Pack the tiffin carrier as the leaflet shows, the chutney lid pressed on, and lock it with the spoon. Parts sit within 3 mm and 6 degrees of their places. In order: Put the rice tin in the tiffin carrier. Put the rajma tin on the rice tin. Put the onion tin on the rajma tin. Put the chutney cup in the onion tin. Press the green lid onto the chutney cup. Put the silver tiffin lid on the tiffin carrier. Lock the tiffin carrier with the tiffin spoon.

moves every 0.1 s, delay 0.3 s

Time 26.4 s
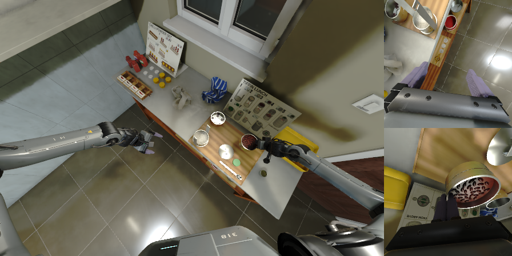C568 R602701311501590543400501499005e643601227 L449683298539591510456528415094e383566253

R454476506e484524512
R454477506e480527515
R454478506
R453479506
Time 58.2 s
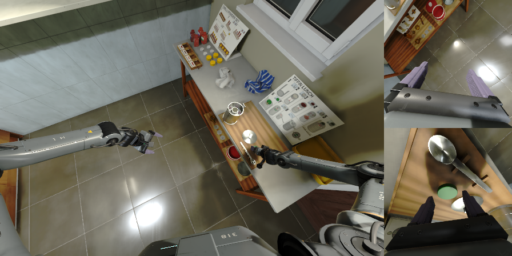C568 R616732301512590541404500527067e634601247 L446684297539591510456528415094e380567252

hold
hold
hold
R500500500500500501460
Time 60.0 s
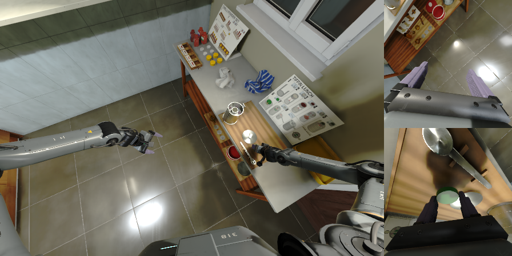C568 R614722307511590542404500526052e636596246 L446684297539591510456528415094e380567252

R479470535500499500500e495493516
R478472537500498500500
R476473537
R476475537499499500500
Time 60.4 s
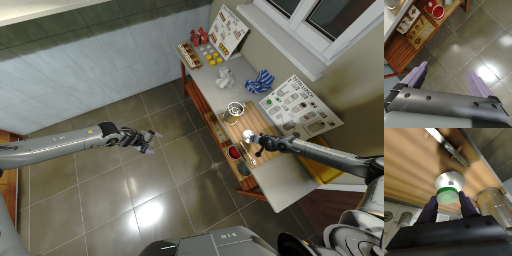C568 R606710319510590542403499525052e636592251 L446684297539591510456528415094e380567252

R476476538
R476477539500499499500
R476478539500498499500e480501526
R475480540e476501528
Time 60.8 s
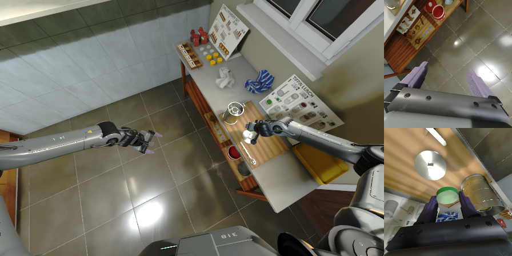C568 R596698336509590542403499523052e631592259 L446683297539591510456528415094e380567252

R475482541500499500500e473502528
R475487539e471502527
R476492537e469503526
R481498529
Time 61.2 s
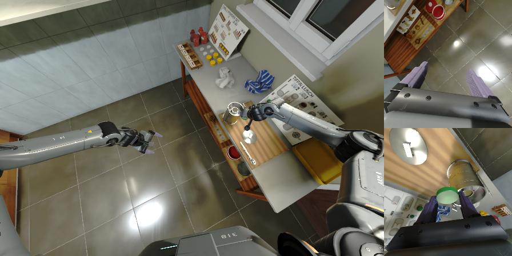C568 R585689353509590542402500521052e620593271 L446684297539591510456528415094e380567252

R489506518
R496508508
R498505502
hold
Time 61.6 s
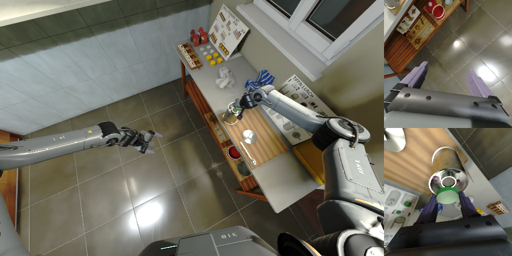C568 R576689366509590542402500521052e609595280 L446683297539591510456528415094e380567252

hold
R501500500
hold
hold
hold
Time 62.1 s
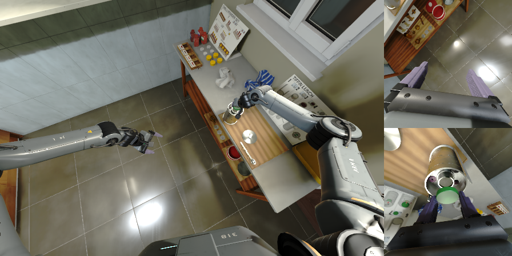C568 R576690367509590542402500521052e608596280 L446684297539591510456528415094e380567252

R500510500500499500500
R500520500
R500524500500499501500
R500522501500499501500
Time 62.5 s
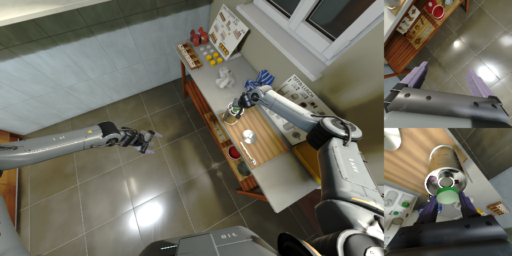C568 R576693367509590542402500520052e607596280 L446683297539591510456528415094e380567252

R500517500
R500511500
R501509499
R500507500
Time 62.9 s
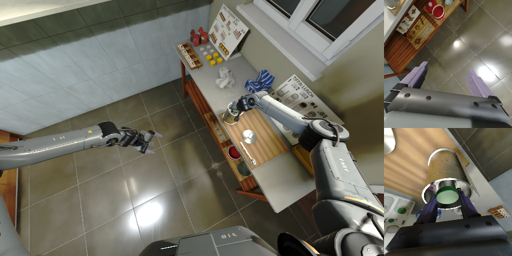C568 R576701367507591542402499519052e604601280 L446683297539591510456528415094e380567252

R500507499
hold
R500503499
R500500499
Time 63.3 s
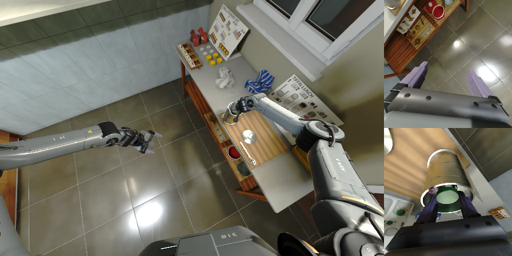C568 R576702367508590542402499519052e603602280 L446684297539591510456528415094e380567252

R500500499
hold
hold
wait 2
R500500499500500500510
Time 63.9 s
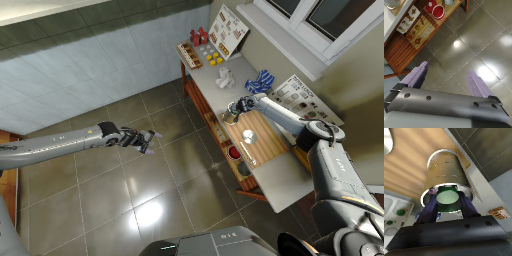C568 R576702367508590542402499519052e603602280 L446683297539591510456528415094e380567252

R500500499500500500509
hold
hold
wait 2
R500495501
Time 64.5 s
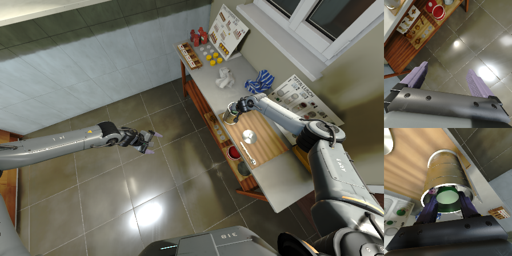C568 R576702367508590542402499519061e603602280 L446683297539591510456528415094e380567252

R500487501
R501480500e509487500
R502477497
R506479489500502500500
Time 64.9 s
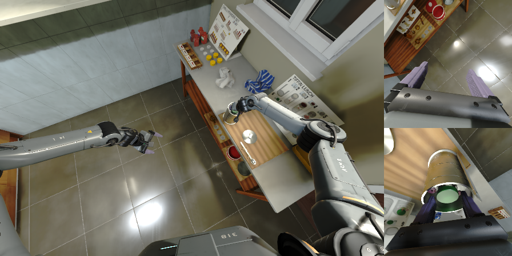C568 R576698367508590542402499519061e604601280 L446683297539591510456528415094e380567252

R511485476500504500500
R517494466500505500500
R522504459500506500500
R523511457501508500500e527496476
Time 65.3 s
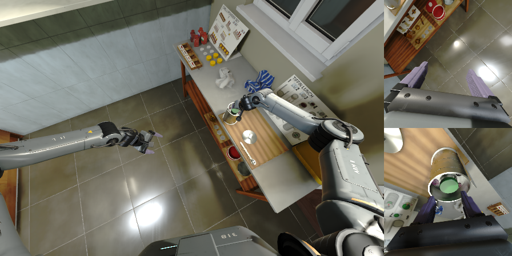C568 R579691361509590542402499522061e613596276 L446684297539591510456528415094e380567252

R523515458501509500500
R523519460500509500500
R523522461500509499500
R523525462501508499500
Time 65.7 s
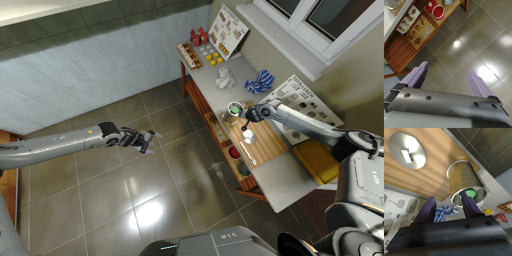C568 R589694343514590542406499533061e625594266 L446684297539591510456528415094e380567252

R523528464501507500500
R523531470500506500500
R521534479500504500500e500508494
R515531488500502500500
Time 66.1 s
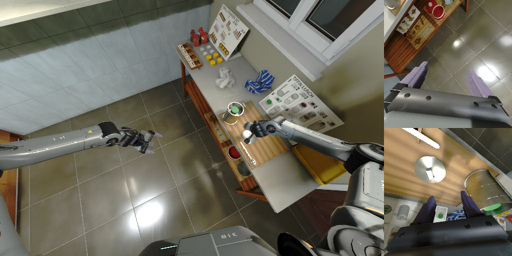C568 R600707325520589540411500546061e631596257 L446684297539591510456528415094e380567252

R509524497
R505515501
hold
hold
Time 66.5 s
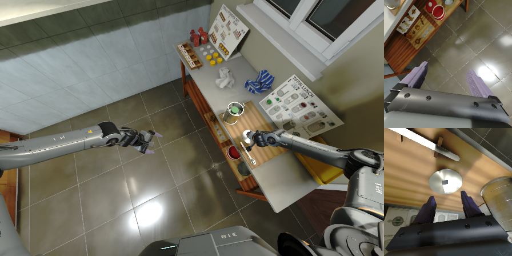C568 R606719321522589539412500548061e630600255 L446684297539591510456528415094e380567252

hold
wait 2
R502507503500501500495
R504514506
R504518508500501500500
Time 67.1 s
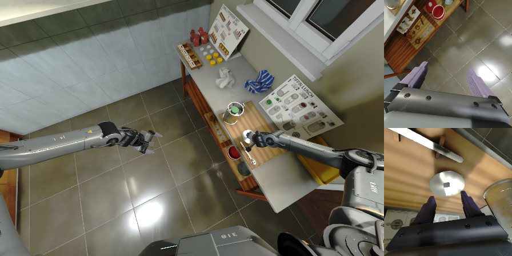C568 R606720321521589539412500548061e629601256 L446684297539591510456528415094e380567252

R505519508
R504517507500501500500
R503514506
R502508504501501500500
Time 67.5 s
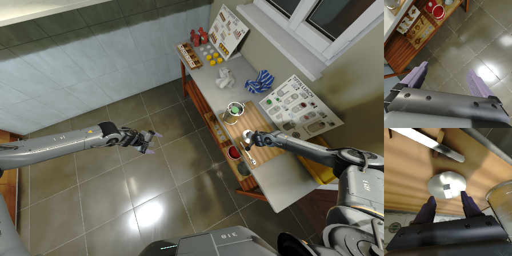C568 R608726324522589539413500549056e625606258 L446684297539591510456528415094e380567252

hold
hold
hold
hold
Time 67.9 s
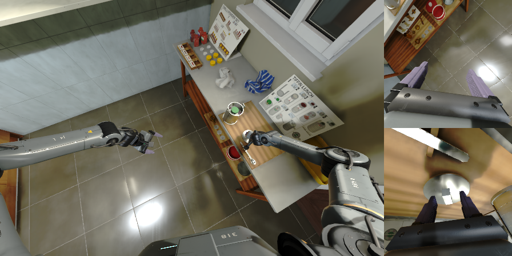C568 R609731326523589539414500551056e622609259 L446684297539591510456528415094e380567252

R500500500500500500460
R500500500500500500460
R500500500500500500460
hold
R500500500500500500460
R500500500500500500466
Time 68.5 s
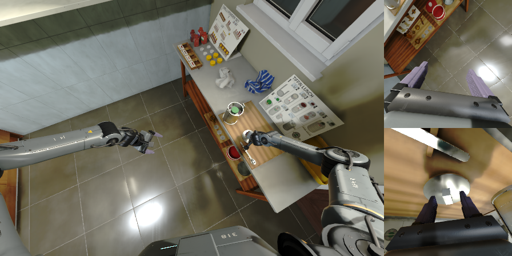C568 R609731326523589539414499551049e622609259 L446684297539591510456528415094e380567252

hold
hold
R500495500
R500486500499499500500
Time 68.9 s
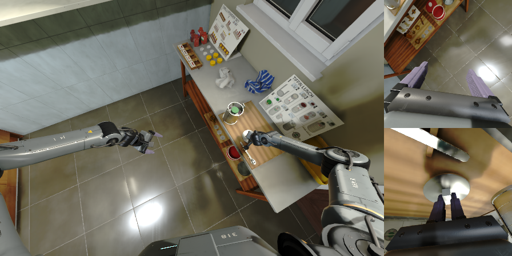C568 R609731326523589540414499551017e622609259 L446684297539591510456528415094e380567252

R499473502500495500500e514480499
R496462505500490500500
R494458507500486500500
R491459510500483500500
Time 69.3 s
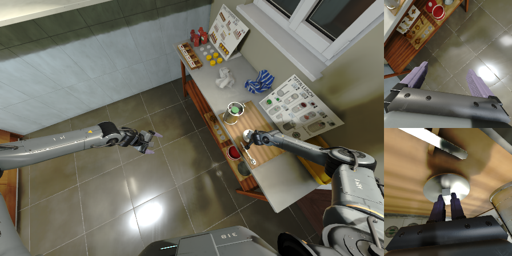C568 R609722326521589541411500546017e626604258 L446684297539591510456528415094e380567252

R488462512500482500500
R486466515500483500500
R484470517500483501500
R482473518500482501500
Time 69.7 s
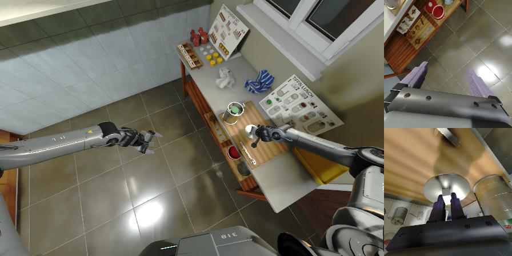C568 R605707330512589544403500525017e633593255 L446684297539591510456528415094e380567252

R481474520500482500500
R480475522500483500500
R477477525500483500500e493493515
R473479529500482500500
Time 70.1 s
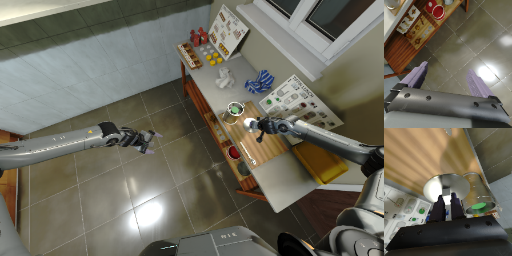C568 R598694338499589545400500498017e634588256 L446684297539591510456528415094e380567252

R471482532500485500500
R471487533500489500500
R474493529500493500500
R482501520
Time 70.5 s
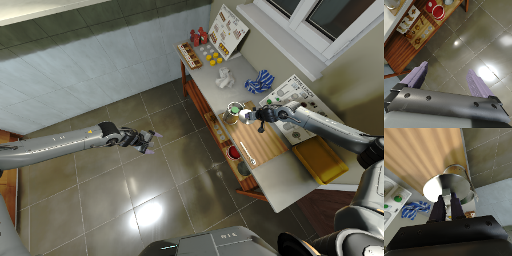C568 R586685350487589543404499473017e629586264 L446684297539591510456528415094e380567252

R491505510
hold
hold
hold
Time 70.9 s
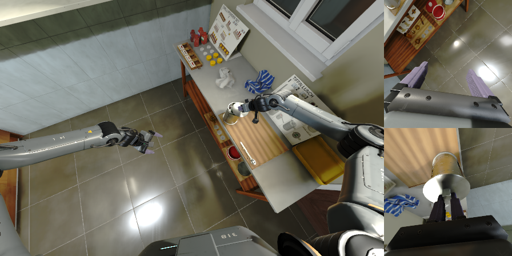C568 R578685359485589542406499467017e622589271 L446684297539591510456528415094e380567252

hold
hold
R500506501
R500513502501499500500
R498515505
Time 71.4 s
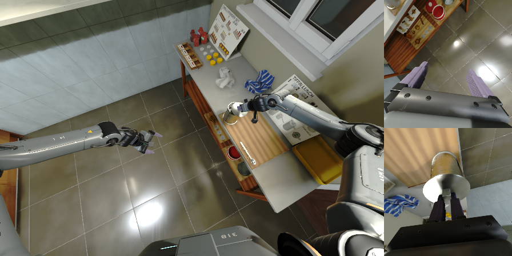C568 R578685359485589543405499467017e622589271 L446684297539591510456528415094e380567252

R497512509
R496507512
R495504514
R496504512
